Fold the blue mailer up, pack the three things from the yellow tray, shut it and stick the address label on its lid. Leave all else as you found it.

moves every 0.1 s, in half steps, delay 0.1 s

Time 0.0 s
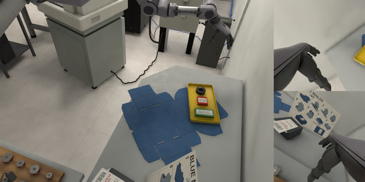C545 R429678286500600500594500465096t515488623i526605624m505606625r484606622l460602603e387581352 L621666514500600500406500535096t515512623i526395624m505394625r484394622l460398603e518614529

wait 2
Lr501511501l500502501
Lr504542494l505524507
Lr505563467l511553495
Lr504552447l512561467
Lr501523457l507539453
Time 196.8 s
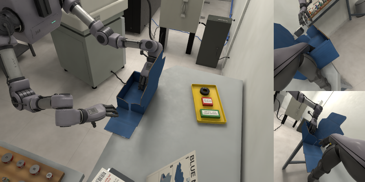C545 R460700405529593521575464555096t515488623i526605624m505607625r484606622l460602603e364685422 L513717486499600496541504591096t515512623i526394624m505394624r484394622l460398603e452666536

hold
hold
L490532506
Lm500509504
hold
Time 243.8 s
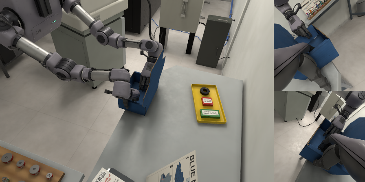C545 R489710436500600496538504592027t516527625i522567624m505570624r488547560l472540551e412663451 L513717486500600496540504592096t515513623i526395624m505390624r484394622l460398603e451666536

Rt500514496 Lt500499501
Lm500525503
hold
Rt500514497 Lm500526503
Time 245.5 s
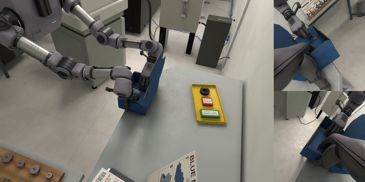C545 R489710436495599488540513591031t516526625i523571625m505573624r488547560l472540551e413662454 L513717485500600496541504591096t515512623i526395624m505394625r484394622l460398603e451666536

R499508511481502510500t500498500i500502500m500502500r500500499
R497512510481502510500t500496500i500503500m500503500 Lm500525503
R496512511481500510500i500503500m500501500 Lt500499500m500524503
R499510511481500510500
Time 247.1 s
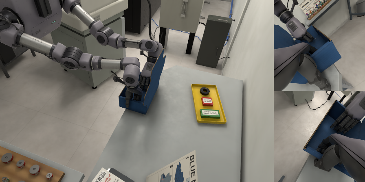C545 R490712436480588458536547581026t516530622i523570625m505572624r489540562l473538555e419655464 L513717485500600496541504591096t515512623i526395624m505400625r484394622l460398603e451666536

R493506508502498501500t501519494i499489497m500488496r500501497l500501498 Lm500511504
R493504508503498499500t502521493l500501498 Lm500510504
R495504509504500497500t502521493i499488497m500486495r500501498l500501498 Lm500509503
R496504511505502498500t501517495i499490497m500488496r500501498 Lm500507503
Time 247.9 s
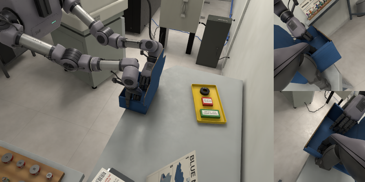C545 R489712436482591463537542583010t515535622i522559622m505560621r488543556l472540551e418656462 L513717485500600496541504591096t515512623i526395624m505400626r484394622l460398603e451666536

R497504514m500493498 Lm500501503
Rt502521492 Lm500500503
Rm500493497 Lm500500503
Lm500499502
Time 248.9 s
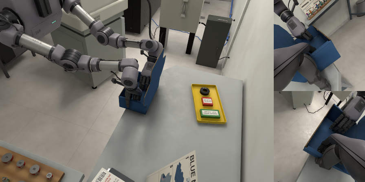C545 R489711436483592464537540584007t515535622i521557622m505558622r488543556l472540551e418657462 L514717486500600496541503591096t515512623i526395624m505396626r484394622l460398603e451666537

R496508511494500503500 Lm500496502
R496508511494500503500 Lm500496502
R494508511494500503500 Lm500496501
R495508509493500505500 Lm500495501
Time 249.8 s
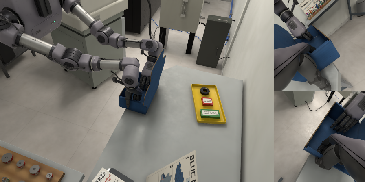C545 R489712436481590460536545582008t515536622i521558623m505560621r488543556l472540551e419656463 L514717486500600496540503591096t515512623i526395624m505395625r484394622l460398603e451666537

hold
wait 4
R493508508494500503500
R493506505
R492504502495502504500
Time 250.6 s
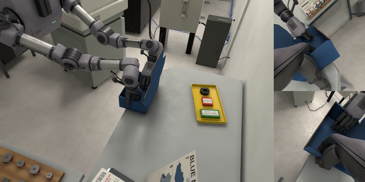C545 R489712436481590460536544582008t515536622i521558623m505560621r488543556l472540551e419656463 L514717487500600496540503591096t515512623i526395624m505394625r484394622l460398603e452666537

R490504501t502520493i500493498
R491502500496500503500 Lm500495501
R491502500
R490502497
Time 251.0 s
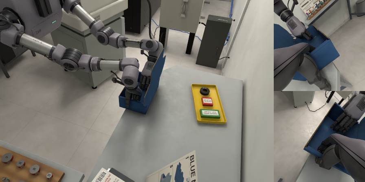C545 R489711436482590461536543583008t515537622i522558623m505561622r488543556l472540551e418656462 L514717487500600497540503591096t515512623i526395624m505392625r484394622l460398603e452666537

R490502497496502503500t501518493m500491497 Lm500497502
hold
R490502497
Lm500498502
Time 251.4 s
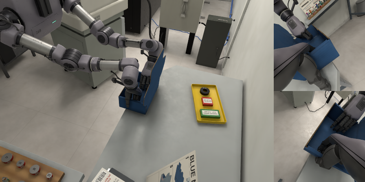C545 R489711436482590461537543583008t515537622i522559623m505561622r488543556l472540551e418657462 L514717487500600497540503591096t515512623i526395624m505391625r484394622l460398603e452666537

Lm500499502
Lm500500502
hold
Lm500501502
hold
Lm500502502
Lm500502503
hold
Lm500503503
R491500500t501517494i500491497
R489500499 Lm500503503
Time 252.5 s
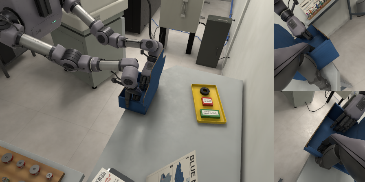C545 R489711435482590461537543583008t515537622i522559623m505561622r488543556l472540551e418657462 L514717487500600496540503591096t515512623i526395624m505392625r484394622l460398603e451666537

hold
Lm500504503
hold
Lm500505503
hold
hold
Lm500506503
hold
hold
Lm500507503
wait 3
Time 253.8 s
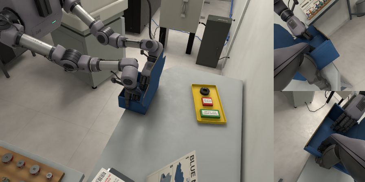C545 R488711436482590461537543583008t515537622i522559623m505561622r488543556l472540551e418658462 L514717486500600496541503591096t515512623i526395624m505393625r484394622l460398603e451666536

Lm500507503
Rt501516494i500490496m500490496
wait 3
Lm500507504
Lm500508504
R492500498502500501500t501510497i500494498m500494498
R492498498515500494500t500502500i500499500m500499500
R492494498525502488500t500499500i500501500m500501500
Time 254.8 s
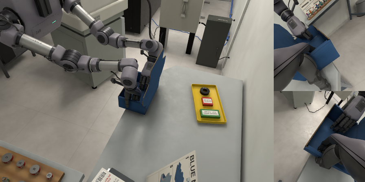C545 R488711436483592464537539584008t515537623i522559623m505560622r488544556l472540551e417658462 L514717486500600496541504591096t515512623i526395624m505393625r484394622l460398603e451666536

R493492496530502487500m500503500
R493496496524500490500t500501499i500502500m500503500
R494504499504500500500t500501499i500502500m500502500
R495512504489502508500t500498499i500505500m500504500 Lm500508503
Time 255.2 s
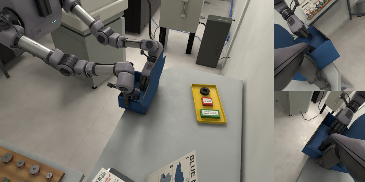C545 R489710436491597480539522589012t515534623i522560623m505562622r488544556l472540551e415661457 L513717486500600496541504591096t515512623i526395624m505394625r484394622l460398603e451666536

R496514507482502508500t500489501i501510502m500510502r500499502l500499503
R495514509481500510500t501485501i501510502m500510502r500497508l500499504
R495512509481500510500t501488501i501508501m500507502r500498507l500499504
R497508505483500507500t500495501i500504501r500497509l500499504 Lm500507503
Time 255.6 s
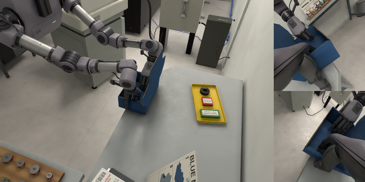C545 R489712437484593467538537585033t515522624i523570625m505572624r488541560l473539554e417659460 L513717486500600496541504591096t515512623i526395624m505394625r484394622l460398603e451666536

R497506505485500507500m500501501r500499505l500499504
R497506505487500507500
R495504504494500503500i500501500l500499502
R494502503497500501500t500502500
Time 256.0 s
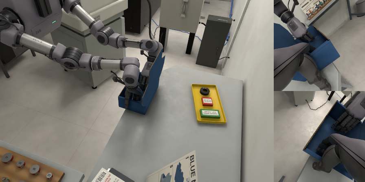C545 R489712437479588458536547581040t515518625i523573626m505574625r489540566l473538559e419656464 L513717486500600496541504591096t515512623i526395624m505394625r484394622l460398603e451666536

Lm500506503
hold
Rt500503500
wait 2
R494502499514500496500t500502500i500498500m500499500
R491502495526500489500t500501500i499494500m500495500 Lm500505502
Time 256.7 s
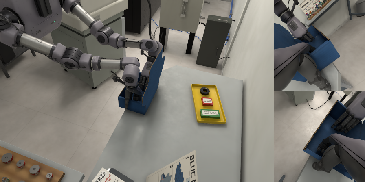C545 R489712437479588457536548580039t515519625i523574626m505574625r489540566l473537559e419656464 L513717486500600496541504591096t515512623i526395624m505394625r484394622l460398603e451666536

R489502492530500487500
R488502489530500487500i499494500m500495500 Lm500506503
R491502488533500486500i500496500m500495500
R488504484533500486500t501508499i500496499m500497499r500500499
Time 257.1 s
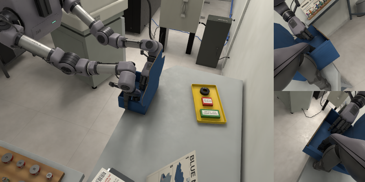C545 R489712437489597477539526588033t515520625i522568626m505569625r489540567l473537559e415661458 L514717486500600496541503591096t515512623i526395624m505393624r484394622l460398603e451666536

R485504478532502488500t501519496i499492498m500493498r500500497l500500498
R485504478529504489500t502529491i499487495m500489495 Lm500511504
R488504484520504493500t503529490i499487496m500489495r500500497l500500498 Lm500516504
R491504488511504497500t503528491i499493498m500494498r500500497l500500498 Lm500519505
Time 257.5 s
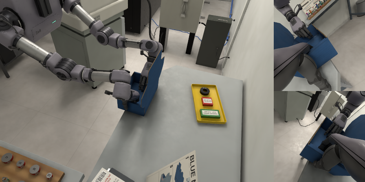C545 R488712436499600498539503592021t515524624i522558623m505561623r488542565l473539559e412663450 L513717486500600497540503591096t515513622i526393624m505384624r484394622l460398603e451666536

Rt502526492i500499500m500499500r500500497l500500498 Lm500521505
Rt500504500i501514504m500510505r500496501l501498501 Lm500523505
Rt500505500 Lt500497501i500502501m500525505
Rr501495502l501496501 Lm500527504
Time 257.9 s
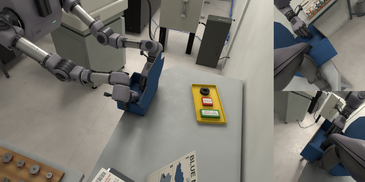C545 R488712435499600499538501593016t515525624i521555622m505557622r488544564l472541559e412663449 L513717486500600497540503592096t515514622i526393624m505383624r484394622l460398603e451666536

Rt500508500i500503501m500503501r500495502 Lm500529504
Rt500510499r500496500 Lt501496501i500502501m500530504
Rt500512498r500496501l500498498 Lt501495501m500532503
Rt500513498r500496501 Lt501495502m500533503
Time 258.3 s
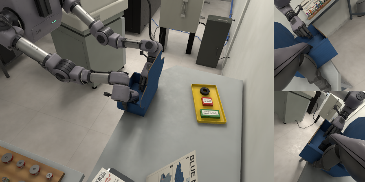C545 R488712436500600500539500592028t515522626i522565625m505565625r489542566l473538561e411664449 L513717485500600497540503592096t515513622i526394624m505385624r484394622l460398603e451666536

Rt500514497r500495501 Lt501495501m500534502
Rt500516497 Lt501494501m500535502
Rt501517496l500499498 Lm500535502
Rt501518496 Lm500534502
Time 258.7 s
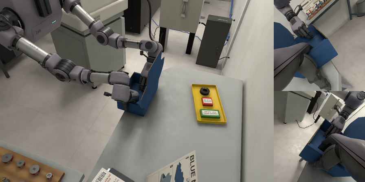C545 R488712436500600500538500592028t515522626i522565625m505565625r489541566l473537560e411664449 L513717485500600497541503591096t515510623i526396625m505389623r484394622l460398603e451666536

Rt501519495 Lm500534502
Rt501520495r500495501l500500498 Lt500499500i500499500
Rt501521495
Rt501522494r501494501 Li500498499m500530502
Rt501523494
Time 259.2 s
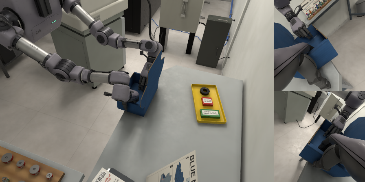C545 R488712436500600499538501592027t515523625i522565625m505565625r489541566l473537559e412664449 L513717485500600496541504591096t516508623i526396625m505395624r484394622l460398603e451666536

Rt501524493 Lm500527503
Rt501525493 Lt500502500
Rt501526492 Lt499503500m500525503
Rt501527492r501493501 Lt499503500m500524503
Rt501528491 Lt500503500m500523503
Rt501529491 Lm500523503
Rt502530491 Lt500501500m500522503
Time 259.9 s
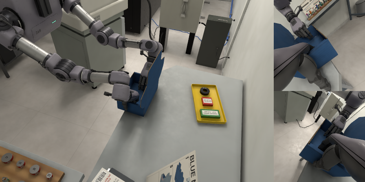C545 R488712436500600499538501592026t515523625i522565625m505565625r489541566l473537559e412663450 L513717485500600496541504591096t515512623i526394624m505397625r484394622l460398603e451666536

Rt502530490 Lm500522503
Rt501523494i500499500m500499500r501495500 Lm500521503
R493504487507506499500t500510498i500496500m500496500r500498500l500500501 L488526509
R493498483504506500500t500507499i500495500m500495500r500499500 L486514504516496500500m500521503
R495492479502506501500t500506499i500495500m500495500 L484504500m500520502
R496488477501504503500t500505499i500495500m500495500 L487494500512496500500m500518502
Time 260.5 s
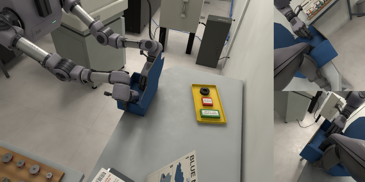C545 R488711435499600498538502592023t515523625i522562625m505562625r489542567l473538560e412663449 L512716485499600497540503592096t515513623i526394624m505398627r484394622l460398603e451666535

R500488484i500495500m500495500l500500499 L494466499m500512500
Ri499495500m500495500 L499430497m500504500
Ri499494500m500495500 L501410498m500488499
Ri499495500m500495500 L500414500m500483498
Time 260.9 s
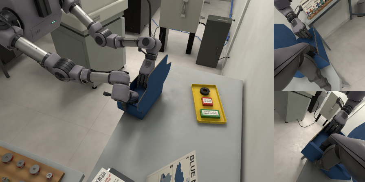C545 R487709432498600498539503592014t515527625i521556626m505556625r489540566l473538560e413661447 L511708485500600501538499592093t515512623i526394624m505415628r484394622l460398603e450667534

Rt500505499i500499499m500500499 L499442502m500483498
Rt501510498i500498498m500499498r500500498l500500498 L499478502m500489498
Rt501515496i500496497m500497497r500500497
Rt501514496i500494497l500500497 Lm500497499
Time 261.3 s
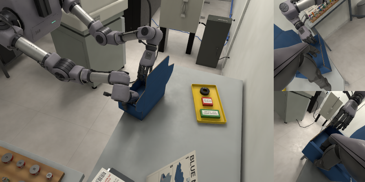C545 R488709432498600498539502592009t515529624i521553625m505553624r489540566l473538559e413661447 L511695485500600502538498592096t515512623i526394624m505397626r484394622l460398603e451664533

Rt501513497i499492498m500496499r500500497
Ri499491497r500500497l500500498
R502500501l500500498 L501500498
R504500500t500513496r500500497l500500498 L504500497
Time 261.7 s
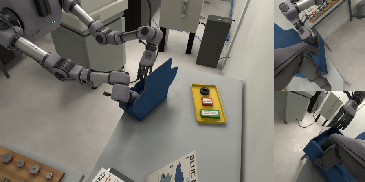C545 R488709432498600498540503592005t516531624i521553625m505549623r489541563l473538556e413661447 L511695485500600502538498592096t515512623i526394624m505394625r484394622l460398603e451664533

R507500499l500500498 L505500496
hold
R502500501r500501497l500501498
hold
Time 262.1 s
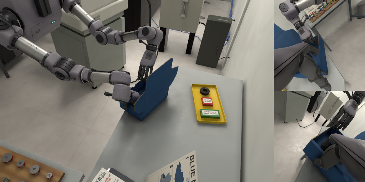C545 R489709432498600498540503592005t516531624i521553625m505549623r488541560l473538554e413659447 L511695484500600502538498592096t515512623i526394624m505394625r484394622l460398603e451663532

hold
Rm500498498r500501498l500501499 L500500500 B502499500
B510494500
B523487500
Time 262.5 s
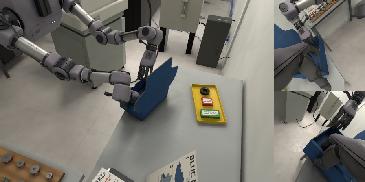C545 R489709432498600498540502592005t515531624i521553625m505550623r488542557l473539552e414659447 L511695484500600502538498592096t515512623i526394624m505394625r484394622l460398603e451663532

R504498493498500499500 B536481500
B545476500
B548474500
B548474500
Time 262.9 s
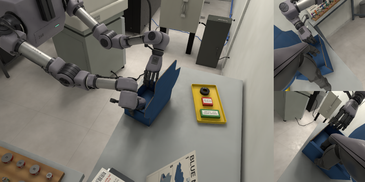C545 R498709419498600498540503592005t515531624i521553625m505551623r488543556l472539552e423660434 L521695471500600502538498592096t515512623i526394624m505394625r484394622l460398603e461663519

B543476500
B535480500
Ri499493497m500495498l500501499 B524486500
B511494500
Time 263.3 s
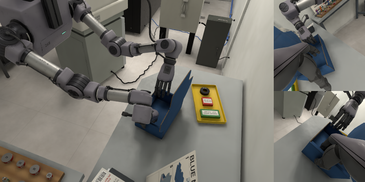C545 R512709401498600498540503592005t514532624i521553625m505551623r488543556l472539552e436660416 L534695453500600502538498592096t515512623i526394624m505394625r484394622l460398603e474663501

hold
hold
hold
hold
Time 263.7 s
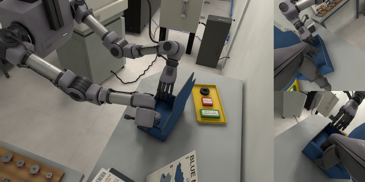C545 R513709399498600498540503592005t514531624i521553625m505550623r488543556l472540551e438660414 L535695451499600503538498592096t515512623i526394624m505394625r484394622l460398603e476663499

hold
hold
Rt502510497i500495498m500496498
Rt501504499i500498499m500498499
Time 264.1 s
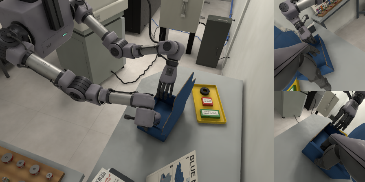C545 R513709399498600498540503592005t514531624i521552625m505550623r488543556l472540551e438660414 L536695451500600502538498592096t515512623i526394624m505394625r484394622l460398603e476663499

Rt500499500i500501500m500501500
hold
Ri500501500m500501500
Rt500499500i500501500m500501500
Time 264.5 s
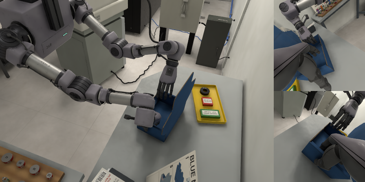C545 R513709399498600498540503592008t514529624i521554625m505551623r488543556l472540551e438660414 L536695451500600502538498592096t515512623i526394624m505394625r484394622l460398603e476663499

Rt500498500i500502500m500502500
Rt500494500i501507500m500508501r500499502l500499502
Rt500492500i501513500m500514501r500499505l501498505
Rt501490500i501514500m500517501l501497505
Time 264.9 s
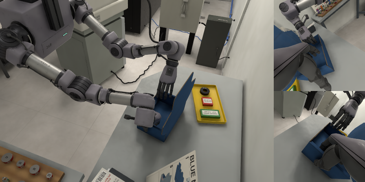C545 R513709399498600498540503592013t514527624i521556625m505554624r488543556l472540551e438660414 L536695451500600502538498592096t515512623i526394624m505394625r484394622l460398603e476663499

Rt501490500i501515500m500516501r500498507l500498505
Rt500489500i501513500m500514501r500499506l500500504
Rt500490500i501511500m500511500r500500506l500500503
Rt500494500m500507500r500499506l500500502
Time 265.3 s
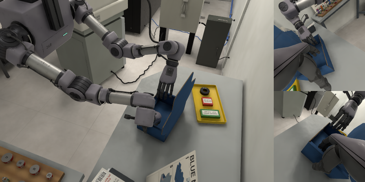C545 R514708399499600498540503592044t515515624i523575625m505574625r489541561l473537557e438660414 L536695451500600502538498592096t515512623i526394624m505394625r484394622l460398603e476663499

Rt500499500r500499506
Rr500498505
Rt500503500
Rt500502500r500500498
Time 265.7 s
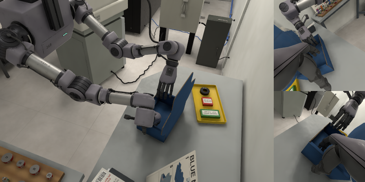C545 R513709399498600498540503592056t515510624i524581625m505581625r489540568l473537559e438660414 L536695451500600502538498592096t515512623i526394624m505394625r484394622l460398603e476663499

Rr500500496
hold
R500496500r500500498
R500476500
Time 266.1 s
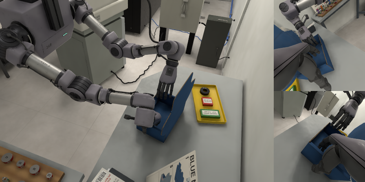C545 R513709399498600498540503592054t515512624i524581625m505581625r489540567l473537559e438660414 L536695451500600502538498592096t515512623i526394624m505394625r484394622l460398603e476663499

R500450500
R500436500
R500436500
R500458500
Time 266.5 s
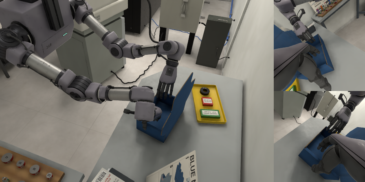C545 R513698399499600498540503592054t515512624i524581625m505581625r489540566l473537559e438659414 L536695451500600502538498592096t515512623i526394624m505394625r484394622l460398603e476663499

R500486500
hold
hold
hold
hold
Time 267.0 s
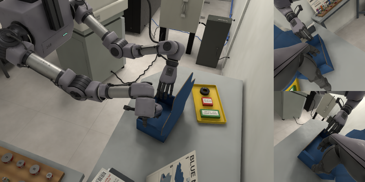C545 R513694399498600498540503592054t515512624i524581625m505581625r489540566l473537559e439658414 L536695451500600502538498592096t515512623i526394624m505394625r484394622l460398603e476663499

Lr501516501l501504502
Lr504544492l506529506
Lr505562465l512557491
Lr503548448l512558461
Lr501522457l506533453
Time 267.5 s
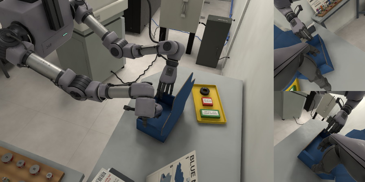C545 R513694399498600498540503592054t515512624i524581625m505581625r489540566l473537559e439658414 L536695451500600502538498592096t515512623i526394624m505394625r488438612l467429609e476663499

Lr500504479l501508469
Lr500501493l500499488
R498498499 L502498501t500499500i500505501m500501500r500500496l500500495
R483492477497512501500 L518488517501492498500t500496501i499509501m500505500
